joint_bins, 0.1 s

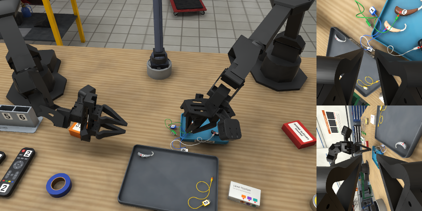R joints 27 14 127 111 56 123, 382 -133 120, 17 95 -25, 3 -25 -97, 26. L joints 46 25 87 21 53 47, 377 60 74, -1 -39 -92, -20 90 -38, 21. Camera 826 -71 633, -71 6 -71, 9 100 -1

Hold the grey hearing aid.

126 129 128 126 130 127 102 129 138 113 134 131 166 80
